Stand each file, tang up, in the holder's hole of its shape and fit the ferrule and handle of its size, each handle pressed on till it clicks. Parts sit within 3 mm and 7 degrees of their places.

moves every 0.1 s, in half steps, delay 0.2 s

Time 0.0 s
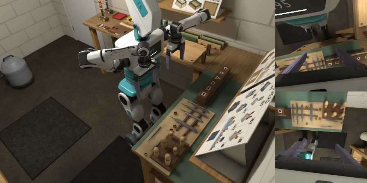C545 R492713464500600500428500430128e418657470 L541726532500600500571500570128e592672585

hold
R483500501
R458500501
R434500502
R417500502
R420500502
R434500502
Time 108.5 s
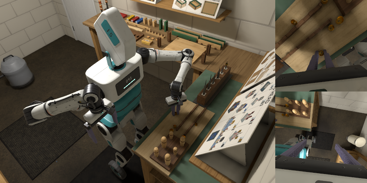C545 R439713394500600500435500424128e368671394 L536794478500600500405500467021e563723549

hold
L503468502
L511436509
L531416523500496500500
L549410538500494500500e496450545
L561406545502494501500
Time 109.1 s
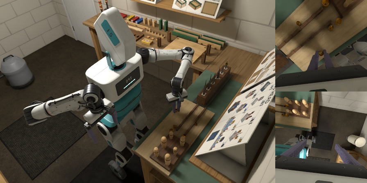C545 R439713394500600500435500424128e368671394 L539782481500600499406500466021e563718552

L563404549502492501500
L567408551503492499500
L573412553501494498500
L578418556501494498500
L582426561502492501500
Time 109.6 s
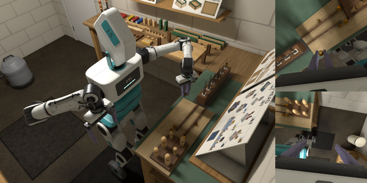C545 R439713394500600500435500424128e369671395 L557756494500600499408500460021e559708568

L587436565502492501500
L590444567501492498500
L593452569502492497500e488480521
L597460571502492497500e489468517
L601474572501492498500e491478513
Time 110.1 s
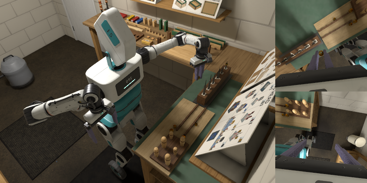C545 R439712394500600500435500424128e368671394 L581739513499600499411499454021e555703576

L602490575501492498500e497488505
L602512575502492497500e500494500
L601530572502492497500
L596540569502492497500
L586544562502494497500
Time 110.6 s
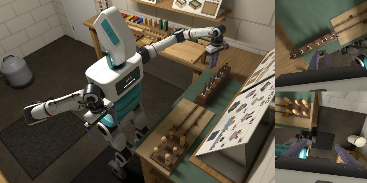C545 R439713394500600500435500424128e368671394 L607738533499600499415498447021e555700577

L562546544502496497500
L537544524
L517528511
L505510503
L501502498501498498500
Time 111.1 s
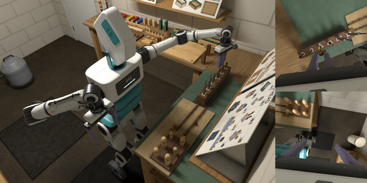C545 R439713394500600500435500424128e368671394 L621748543499600499417499445021e556702574

hold
L500500500
hold
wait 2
L501504498
L501510498
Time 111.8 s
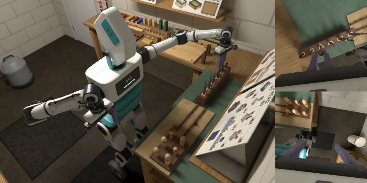C545 R439713394500600500435500424128e368671394 L621748543500600500417500444021e556702574

L501512498
L500510500
L500508500
L500508500
hold
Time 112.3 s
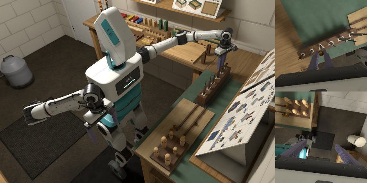C545 R439713394500600500435500424128e368671394 L621751543500600500417500444021e556703575

hold
hold
L500524500
L500544500
L502544501
L502532501500500500511
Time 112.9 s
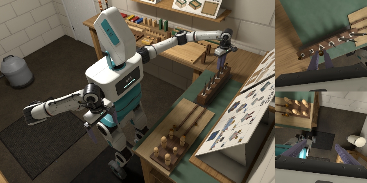C545 R439713394500600500435500424128e368671394 L621755543500600500417500444021e556704576

L500516500
hold
hold
hold
L500500500
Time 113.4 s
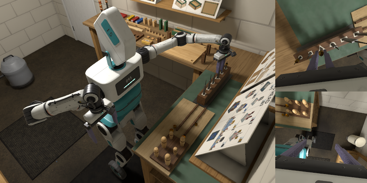C545 R439713394500600500435500424128e368671394 L622761543500600500417500444032e555706576

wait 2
L500468500
L497440498500502500510
L475436491500506500500
L450452486500512500500
L418486475500522500500
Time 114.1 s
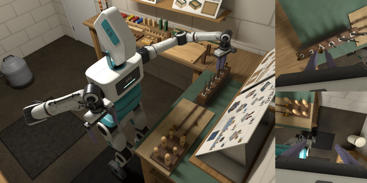C545 R439713394500600500435500424128e368670394 L619751542500600500416500446032e555703576

L393518465500528500500
L381532462501530503500
L380532456501532503500
L382534450498532503500
L386536444498532503500
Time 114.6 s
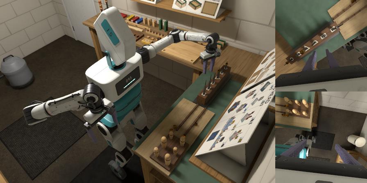C545 R439713394500600500435500424128e368670394 L592753533502600501405502469042e547706590

L392536435499532504500
L396536429499532504500
Re502500501 L402536420499532502500e529494464
L406538414499532502500
L411536410501532503500
